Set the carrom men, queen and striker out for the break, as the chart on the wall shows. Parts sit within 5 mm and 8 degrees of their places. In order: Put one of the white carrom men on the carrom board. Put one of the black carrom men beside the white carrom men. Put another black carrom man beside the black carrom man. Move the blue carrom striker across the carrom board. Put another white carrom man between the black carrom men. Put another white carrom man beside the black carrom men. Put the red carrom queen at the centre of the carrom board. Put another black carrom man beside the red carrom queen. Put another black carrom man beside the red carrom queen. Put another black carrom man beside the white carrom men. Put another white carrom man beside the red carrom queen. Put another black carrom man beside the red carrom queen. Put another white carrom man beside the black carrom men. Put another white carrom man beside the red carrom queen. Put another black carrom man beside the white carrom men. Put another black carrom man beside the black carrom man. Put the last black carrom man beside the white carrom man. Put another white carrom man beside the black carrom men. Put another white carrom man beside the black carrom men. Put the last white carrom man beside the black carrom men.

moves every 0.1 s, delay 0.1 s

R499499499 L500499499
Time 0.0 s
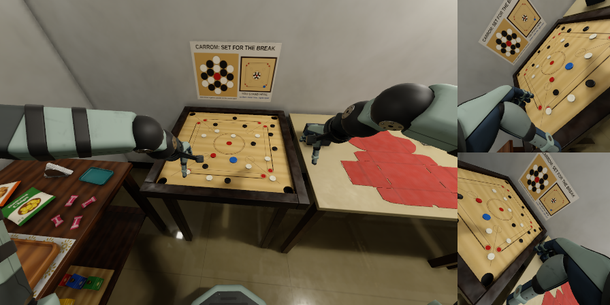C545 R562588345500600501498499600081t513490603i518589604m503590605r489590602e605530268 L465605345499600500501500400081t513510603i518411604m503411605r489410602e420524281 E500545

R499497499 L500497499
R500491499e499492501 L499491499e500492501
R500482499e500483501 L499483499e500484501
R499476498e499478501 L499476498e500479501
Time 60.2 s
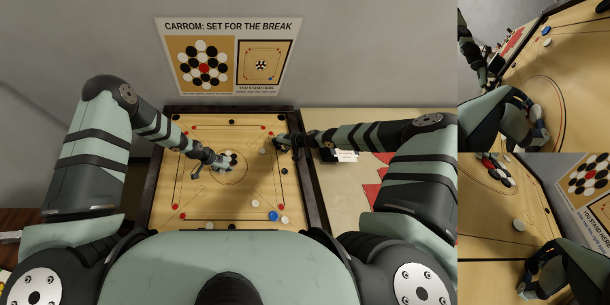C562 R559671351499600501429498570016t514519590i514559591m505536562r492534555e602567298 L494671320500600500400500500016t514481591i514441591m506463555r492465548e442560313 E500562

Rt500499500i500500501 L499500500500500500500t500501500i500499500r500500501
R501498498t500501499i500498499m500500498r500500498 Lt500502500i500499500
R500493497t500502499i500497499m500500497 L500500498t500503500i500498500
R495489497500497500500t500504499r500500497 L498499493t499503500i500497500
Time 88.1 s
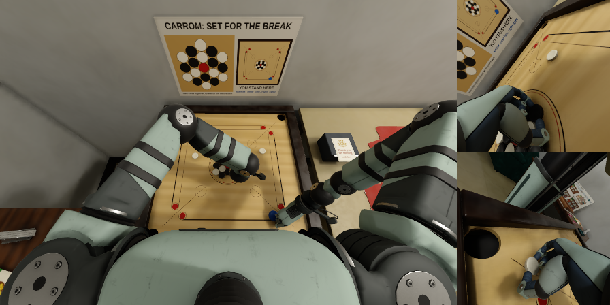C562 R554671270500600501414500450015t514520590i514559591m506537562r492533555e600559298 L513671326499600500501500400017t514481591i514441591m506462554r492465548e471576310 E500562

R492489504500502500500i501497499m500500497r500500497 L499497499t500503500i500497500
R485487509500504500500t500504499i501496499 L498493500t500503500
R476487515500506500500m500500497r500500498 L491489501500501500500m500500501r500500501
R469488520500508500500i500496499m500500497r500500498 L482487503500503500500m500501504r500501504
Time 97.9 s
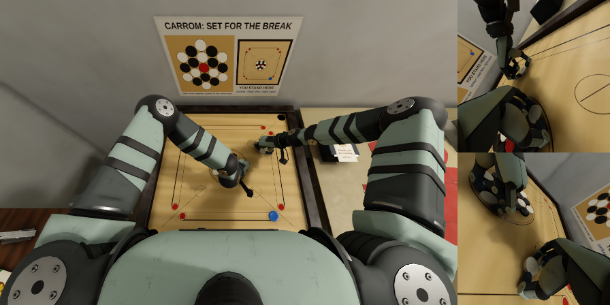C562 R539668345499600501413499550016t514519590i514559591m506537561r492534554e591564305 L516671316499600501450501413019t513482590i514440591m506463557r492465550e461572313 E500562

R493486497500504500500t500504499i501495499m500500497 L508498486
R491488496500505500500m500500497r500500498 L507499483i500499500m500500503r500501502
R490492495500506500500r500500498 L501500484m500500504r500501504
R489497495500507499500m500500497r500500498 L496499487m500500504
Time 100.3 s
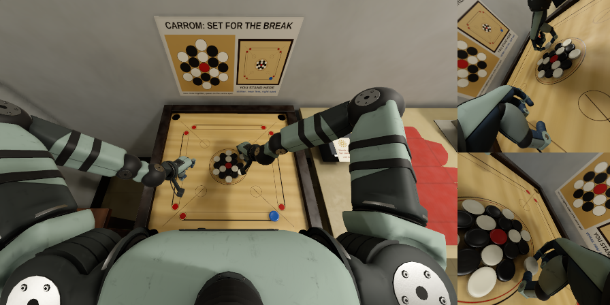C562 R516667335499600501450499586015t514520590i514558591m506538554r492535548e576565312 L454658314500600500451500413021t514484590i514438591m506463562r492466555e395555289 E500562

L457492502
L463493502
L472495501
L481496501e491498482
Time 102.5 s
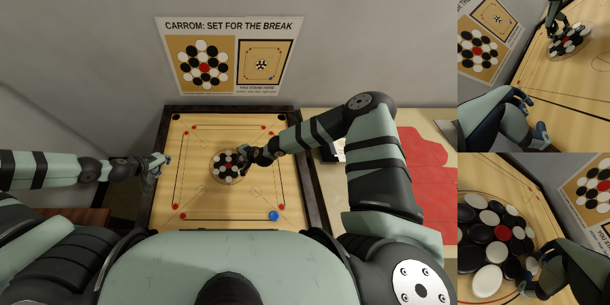C562 R516671336499600501450499587015t514520590i514558591m506538554r492535548e575568312 L436654315499600500451500413021t514484590i514438591m506463562r492466555e384552271 E500562

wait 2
Rt500502500i500498500
Rt500500501i500500501
Rt500499500i500501500
hold
Rt500498500i500501500
Rt500498500i500501500
Rt500497500i500503500
Ri499503500
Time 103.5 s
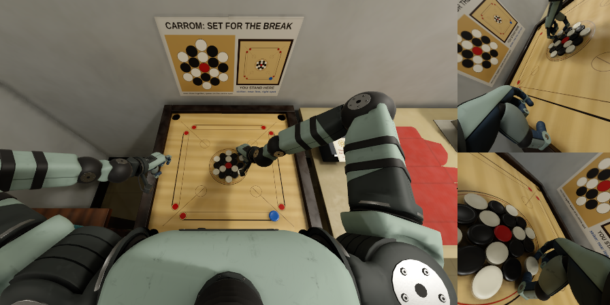C562 R515671336499600501450499587019t514517590i514560591m506538554r492535548e575568312 L436654315499600500451500413021t514484590i514438591m506463562r492466555e384552271 E500562

Rt499497500
hold
Ri499502501
hold
R504500500t501501500i500499501m500499508r500498507
R509499501t501504500i501497500m500499506r500499505
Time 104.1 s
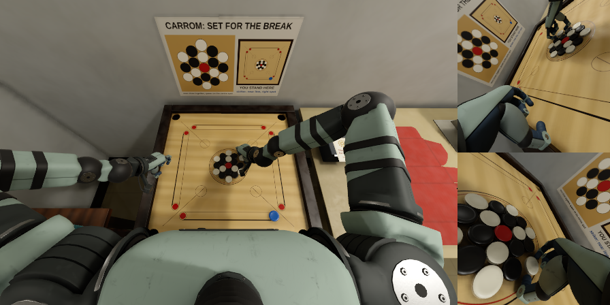C562 R516671336499600501450499586022t513515590i514562591m506537555r492535549e576568312 L436654315499600500451500413021t514484590i514438591m506463562r492466555e384552271 E500562

R514499501m500500502r500500502
R516499499t500500501i499502501m500500503r500500503
R514499494i499503501
R511499490
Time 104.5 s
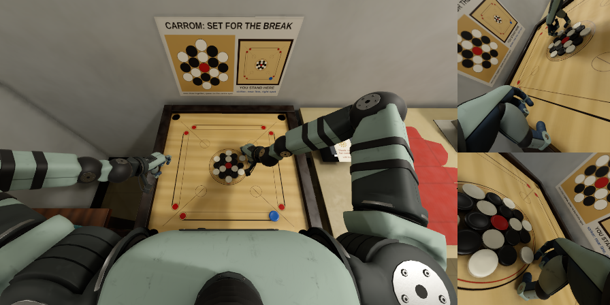C562 R522670335499600501450499586019t514517591i514561591m506536561r492534555e580567310 L436654315499600500451500413021t514484590i514438591m506463562r492466555e384552271 E500562

R506499489t500499500
R499500492
R494500495
R493500496
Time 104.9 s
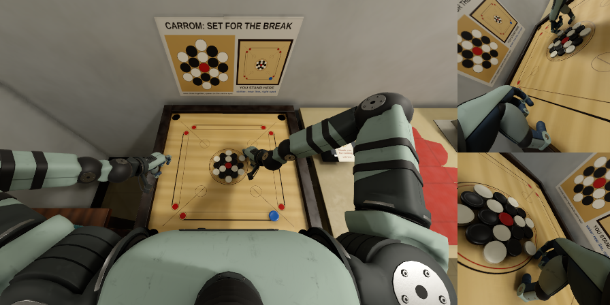C562 R522670332499600501450499586021t513516591i514562591m506536562r492534556e581567310 L436654315499600500451500413021t514484590i514438591m506463562r492466555e384552271 E500562

R496498496
R499494498
R505490500
R513488501
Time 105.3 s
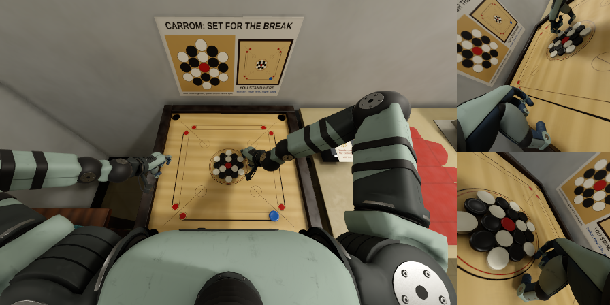C562 R521668331499600501450499586021t513516591i514562592m506536562r492534556e581565310 L436654315499600500451500413021t514484590i514438591m506463562r492466555e384552271 E500562

R522487502e523489489
R530486504
R536484505
R541481505
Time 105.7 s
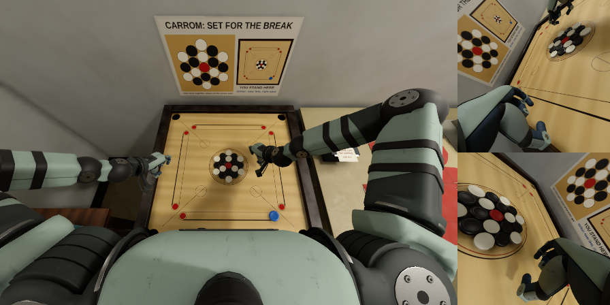C562 R533662334499600501450499586021t513516591i514562592m506537562r492534556e592559304 L436654315499600500451500413021t514484590i514438591m506463562r492466555e384552271 E500562

R540480505
R536482504
R529486503
R521489503
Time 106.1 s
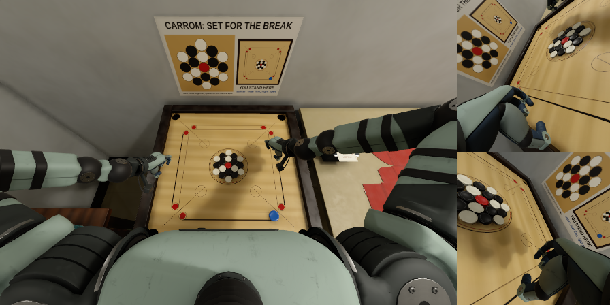C562 R549654336499600501450498586021t513516591i514562592m506537562r492534556e604553294 L436654316499600500451500413021t514484590i514438591m506463562r492466555e383552271 E500562

R513493502
hold
hold
R500500499
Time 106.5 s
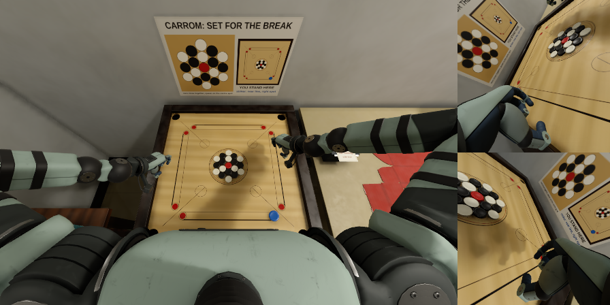C562 R552653337500600501450499586021t513516591i514562592m506537562r492534556e606551291 L436654316499600500451500413021t514484590i514438591m506463562r492466555e384552271 E500562

hold
hold
hold
R501500499
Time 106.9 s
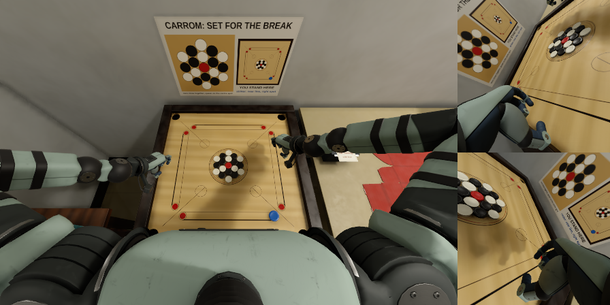C562 R552653337500600501450499586021t513516591i514562592m506537562r492534556e606551291 L436654315499600500451500413021t514484590i514438591m506463562r492466555e384552271 E500562

hold
hold
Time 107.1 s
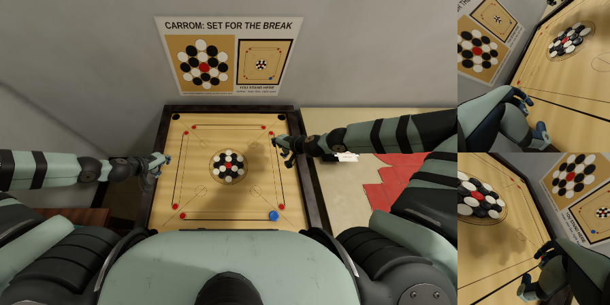C562 R552653337500600501450499586021t513516591i514562592m506537562r492534556e606551291 L436654315499600500451500413021t514484590i514438591m506463562r492466555e384552271 E500562

hold
hold
hold
hold
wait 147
done
